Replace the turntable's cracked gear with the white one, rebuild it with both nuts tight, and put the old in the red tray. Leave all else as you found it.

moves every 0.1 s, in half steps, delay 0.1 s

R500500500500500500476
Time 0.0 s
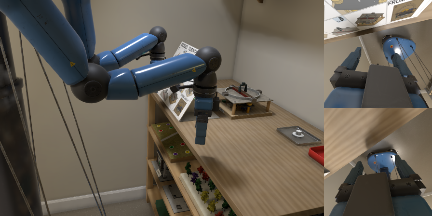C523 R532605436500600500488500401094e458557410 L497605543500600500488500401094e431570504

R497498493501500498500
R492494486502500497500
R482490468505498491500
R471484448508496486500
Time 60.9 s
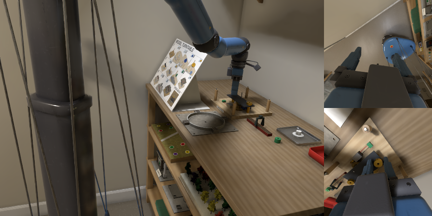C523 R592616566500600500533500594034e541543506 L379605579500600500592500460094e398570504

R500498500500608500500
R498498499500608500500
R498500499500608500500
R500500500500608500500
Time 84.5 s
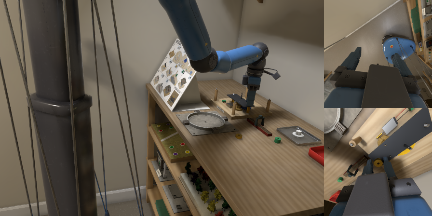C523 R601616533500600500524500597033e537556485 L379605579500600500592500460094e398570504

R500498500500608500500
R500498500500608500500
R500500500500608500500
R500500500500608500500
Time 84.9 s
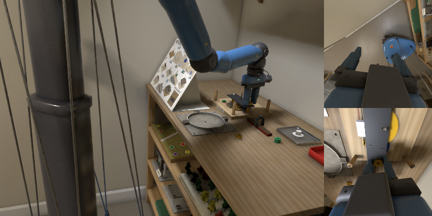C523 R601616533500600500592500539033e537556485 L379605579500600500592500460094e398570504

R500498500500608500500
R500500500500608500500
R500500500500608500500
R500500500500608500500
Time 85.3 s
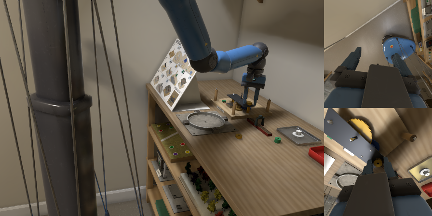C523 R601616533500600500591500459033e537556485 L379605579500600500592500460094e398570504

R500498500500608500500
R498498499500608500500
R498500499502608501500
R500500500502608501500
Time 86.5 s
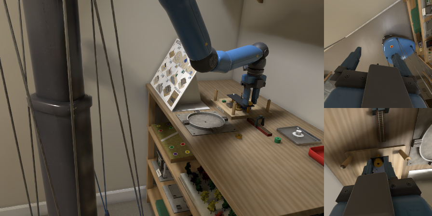C523 R601616534500600500403500476033e537556485 L379605579500600500592500460094e398570504

R498500499500608500500
R498500499500602500467
R500498500500566500500
R501498498498524499500
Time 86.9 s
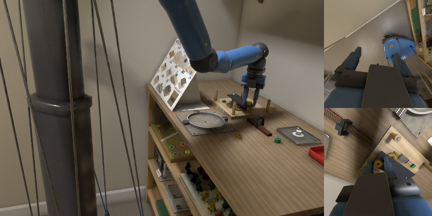C523 R601616533500600500416500554033e537556485 L379605579500600500592500460094e398570504

hold
R500500500500500500500
hold
hold
hold
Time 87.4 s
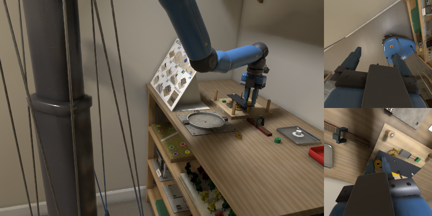C523 R601616533500600500422500563023e537556485 L379605579500600500592500460094e398570504

hold
R500500500500454500500
R500500500500408500500
R500500500500394500500
R500500500500392500500
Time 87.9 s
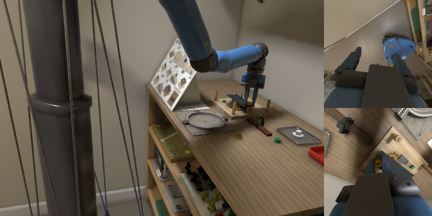C523 R601616533500600500406500533023e537556485 L379605579500600500592500460094e398570504

R500500500500392500500
R500500500500392500500
R500500500500392500500
R500500500500390500500
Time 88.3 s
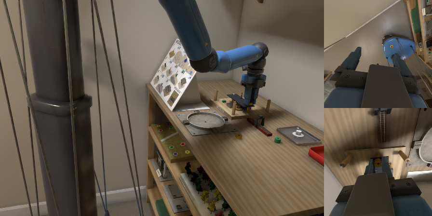C523 R601616533500600500412500453023e537556485 L379605579500600500592500460094e398570504

R498500499500390500500
R498500499500392500500
R498500499500392500500
R498500499500392500500
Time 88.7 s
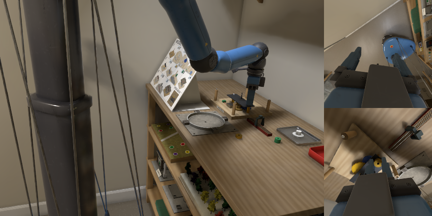C523 R601616534500600500475500403023e537556485 L379605579500600500592500460094e398570504

R498500499500392500500
R498500499499392502500
R498500499499392502500
R498500499500390500500
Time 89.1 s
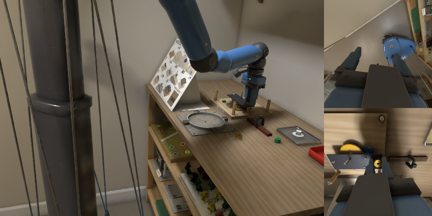C523 R601616534500600500554500416023e537556485 L379605579500600500592500460094e398570504

R499500497500390500500
R499500497500392500500
R499500497500392500500
R499498497500392500500
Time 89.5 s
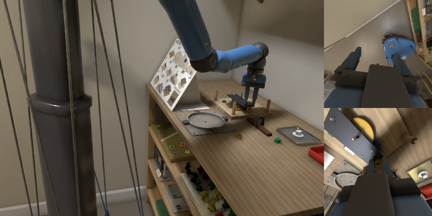C523 R601616534500600500599500483023e537556485 L379605579500600500592500460094e398570504

R499498497500392500500
R499498497500392500500
R501498498498392499500
R501498498498392499500
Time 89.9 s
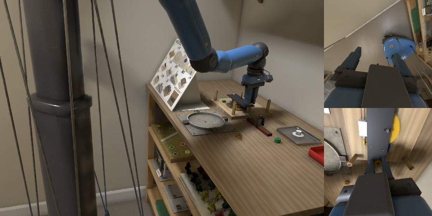C523 R601615534500600500579500561023e537556485 L379605579500600500592500460094e398570504

R501498498500392500500
R501498498500390500500
R501498498500390500500
R501498498500400500510
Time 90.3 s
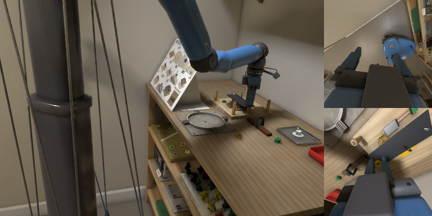C523 R601615534500600500508500600023e537556485 L379605579500600500592500460094e398570504

R501498498500438500500
R501498498500478500500
hold
hold
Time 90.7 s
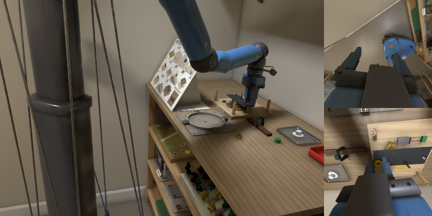C523 R601615533500600500461500592032e537556485 L379605579500600500592500460094e398570504

hold
R499500502500508500500
R499500502500546500500
R500500500500586500500
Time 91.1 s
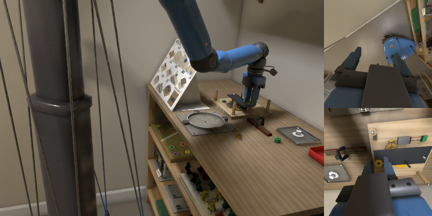C523 R601615533500600500463500593033e537556485 L379605579500600500592500460094e398570504

R500500500500604500500
R498500499500608500500
R498500499500608500500
R500500500500608500500
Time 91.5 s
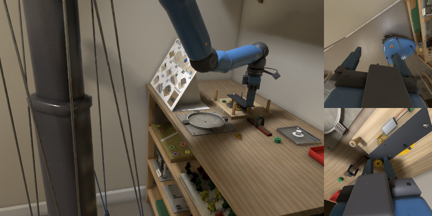C523 R601615533500600500534500594033e537556485 L379605579500600500592500460094e398570504

R500498500500608500500
R500498500500608500500
R500500500500608500500
R500500500500608500500
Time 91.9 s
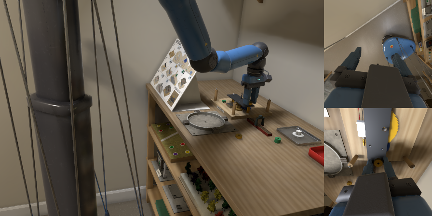C523 R601615533500600500592500539033e537556485 L379605579500600500592500460094e398570504

R500500500500608500500
R500500500500608500500
R500498500500608500500
R500498500500608500500
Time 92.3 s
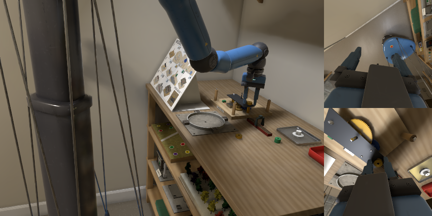C523 R601615533500600500591500458033e537556485 L379605579500600500592500460094e398570504

R500500500500608500500
R498500499500608500500
R498500499500608500500
R500500500500608500500
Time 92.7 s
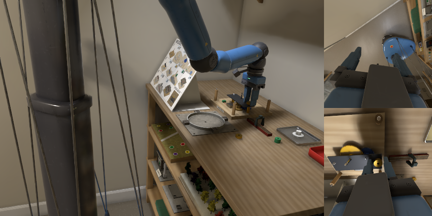C523 R601615534500600500531500405033e537556485 L379605579500600500592500460094e398570504

R500498500500608500500
R501498498500608500500
R501500498500608500500
R500500500500608500500
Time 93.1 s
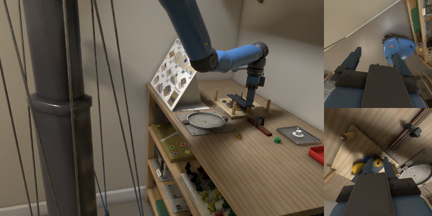C523 R601615533500600500451500413033e537556485 L379605579500600500592500460094e398570504

R500500500501608498500
R500500500501608498500
R498500499500608500500
R500498500500610500500
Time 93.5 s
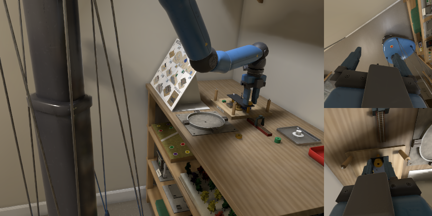C523 R601615533500600500403500476033e537556485 L379605579500600500592500460094e398570504

R500498500500608500500
R500500500500600500467
R500500500500564500500
R500500500500526500500
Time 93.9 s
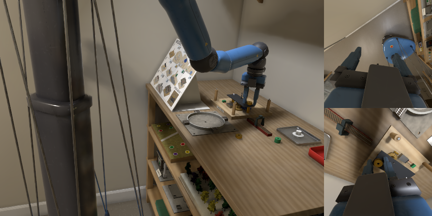C523 R601615533500600500416500554033e537556485 L379605579500600500592500460094e398570504

hold
hold
hold
hold
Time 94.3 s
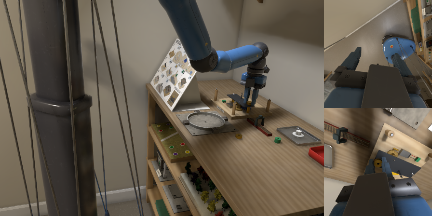C523 R601615534500600500422500563023e537556485 L379605579500600500592500460094e398570504

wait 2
R500498500500456500500
R500498500500410500500
R500498500500394500500
R500498500500396500500
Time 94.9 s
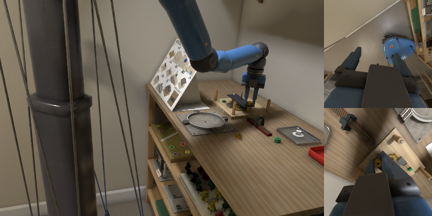C523 R601615533500600500403500524023e537556485 L379605579500600500592500460094e398570504

R500498500500396500500
R500498500500394500500
R500498500500394500500
R500498500500394500500
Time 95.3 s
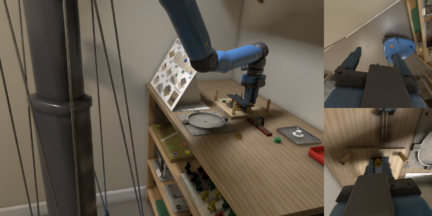C523 R601615534500600500415500447023e537556485 L379605579500600500592500460094e398570504

R498500499500396500500
R498500499500396500500
R500500500500394500500
R500500500499394502500
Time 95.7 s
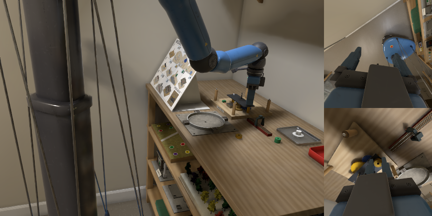C523 R601615534500600500479500402023e537556485 L379605579500600500592500460094e398570504

R501500498499394502500
R501500498500396500500
R498500499500396500500
R498500499500394500500
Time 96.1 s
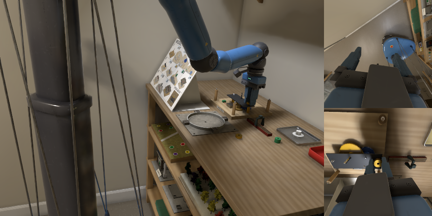C523 R601615533500600500556500417023e537556485 L379605579500600500592500460094e398570504

R500500500500394500500
R500500500500402500500
R500500500500440500500
R500500500500478500500
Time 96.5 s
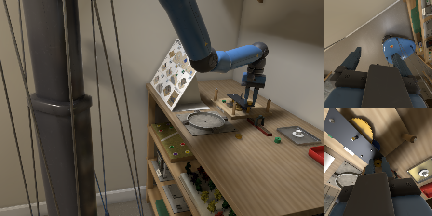C523 R601615533500600500597500476023e537556485 L379605579500600500592500460094e398570504

hold
hold
R498488499
R498474499
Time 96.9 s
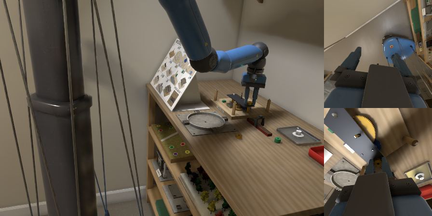C523 R601615534500600500598500480023e537556485 L379605579500600500592500460094e398570504

R500458500
R500448496
R498450477500502500500
R492462452499504502500
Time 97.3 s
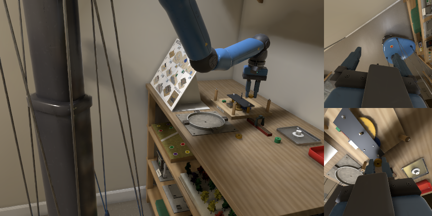C523 R601606533500600500598500480023e537556485 L379605579500600500592500460094e398570504

R489478424499508502500
R487492402500512500500
R485498390500512500500
R484500390499512502500
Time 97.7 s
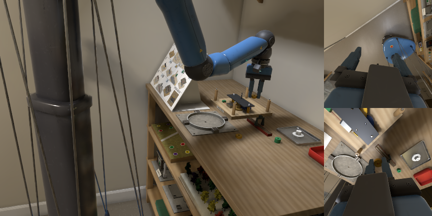C523 R599602515500600501596500473023e532561477 L379605579500600500592500460094e398570504

R485510393497514501500
R485524398498514499500
R485546408500510500500
R488566421500508500500
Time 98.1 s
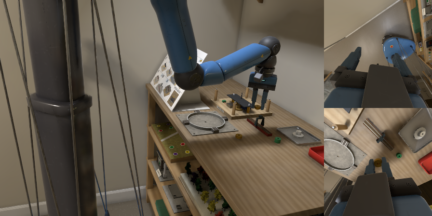C523 R595605491500600500593500464023e523566466 L379605579500600500592500460094e398570504

R492576442498506499500
R497578465
R497570482
R499556494500500500500
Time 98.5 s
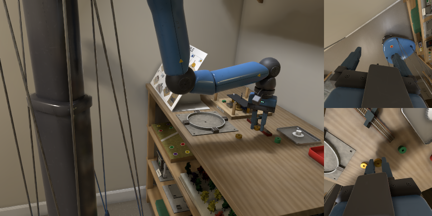C523 R594622480500600500592500461023e517568461 L379605578500600500592500460094e398570504

R498536499
R500520500500500500515
R500508500
R500502500
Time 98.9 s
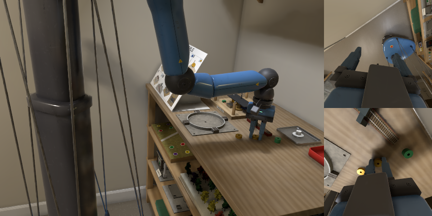C523 R593629480500600500592500461024e516568460 L379605579500600500592500460094e398570504

hold
hold
hold
R500480500
R499458502
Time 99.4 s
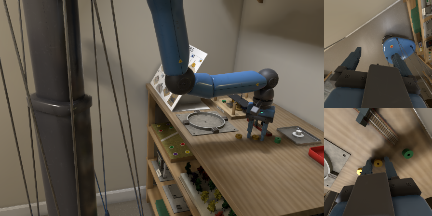C523 R593630480500600500592500461038e516568460 L379605579500600500592500460094e398570504

R501432510
R502416520
R501418539500498500500
R501432558500494500528
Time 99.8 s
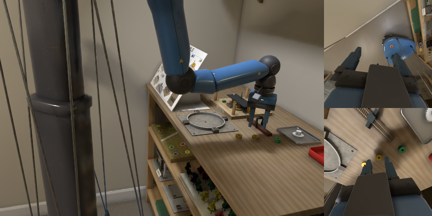C523 R593616482500600500592500461038e517568461 L379605578500600500592500460094e398570504

R501450572500482500500
R503464580500468500500
R502476589499462502500
R502484601501462503500
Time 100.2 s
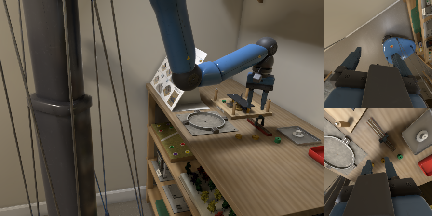C523 R594604497501600500597499474038e523566467 L379605579500600500592500460094e398570504

R502492605502464501500
R502496608501466498500
R501498610501468498500
R500500607502468501500
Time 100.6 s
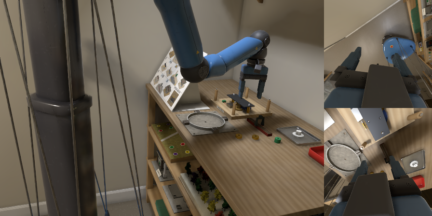C523 R594602520500600499600500502066e530562477 L379605579500600500592500460094e398570504

R501504598502466501500
R503506588500468500500
R502514568501478498500
R500518548503490499500
